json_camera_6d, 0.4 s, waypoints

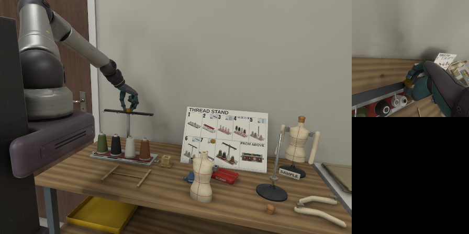R -247 -46 1178, -7 97 24, 80 -9 59, 19, tips 16 28 124, 24 63 125, 6 62 125, -10 43 56, -22 42 51. Base. Camera 507, 5 -97 -24
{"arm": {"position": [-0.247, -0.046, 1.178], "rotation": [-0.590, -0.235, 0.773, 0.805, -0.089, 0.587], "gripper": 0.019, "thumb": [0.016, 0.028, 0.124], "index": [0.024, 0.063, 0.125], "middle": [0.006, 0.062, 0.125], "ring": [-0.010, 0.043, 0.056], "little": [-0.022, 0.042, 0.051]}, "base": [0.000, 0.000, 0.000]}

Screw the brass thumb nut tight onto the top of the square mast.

{"arm": {"position": [-0.248, -0.047, 1.178], "rotation": [0.398, -0.207, 0.894, 0.916, 0.139, -0.376], "gripper": 0.005, "thumb": [0.016, 0.051, 0.116], "index": [0.022, 0.053, 0.122], "middle": [0.006, 0.052, 0.120], "ring": [-0.011, 0.043, 0.056], "little": [-0.021, 0.042, 0.051]}, "base": [0.000, -0.001, 0.000]}
